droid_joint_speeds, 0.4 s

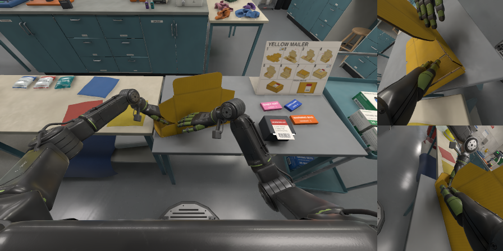R joints 24 12 -25 104 43 -89 -29, 441 -48 881, -1 -1 -100, 42 91 -2, 30, tips 55 104 74, 26 144 97, 4 153 102, -17 144 98, -39 123 86. L joints 56 30 -67 61 84 -61 -52, 551 179 805, -4 17 -99, -30 94 17, 31, tips 55 -104 75, 27 -144 96, 5 -156 98, -18 -145 98, -40 -122 85. Torso joints 470. Base. Head 0 54. Camera 92 0 1429, 59 0 -81, 0 -100 0

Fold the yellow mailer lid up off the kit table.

[0.57, 0.01, -0.54, -0.72, 0.08, 0.22, 0.25, 0.69, 0.000, 0.000, 0.000, 0.000, 0.000, 0.000, 0.000, 0.000, 0.000, -0.001, -0.003, 0.003, 0.000, 0.000, 0.000, 0.00, 0.00, 0.00, 0.01, 0.00, 0.00, 0.00, 0.83, 0.000, 0.000, 0.000, 0.000, 0.000, 0.000, 0.000, 0.006, 0.004, 0.000, 0.000, 0.000, 0.000, 0.000, 0.000, -0.001, 0.000, 0.000, 0.000, 0.00, 0.00]
